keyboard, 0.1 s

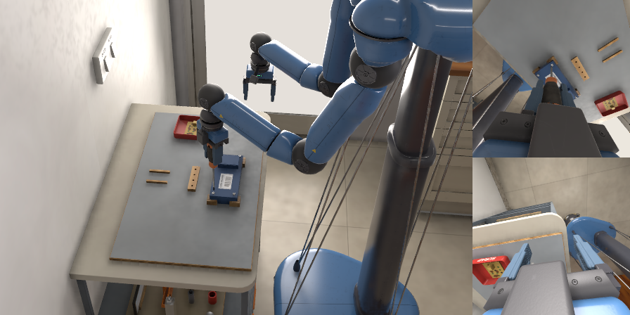R 88 1367 1845, 0 100 0, 100 0 -10, 86. L -65 1265 1403, 0 100 0, -61 0 79, 33. Base. Camera 1468, 0 67 74, 100 0 0

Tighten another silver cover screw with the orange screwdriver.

L> d8 r1 s1 q8 x33
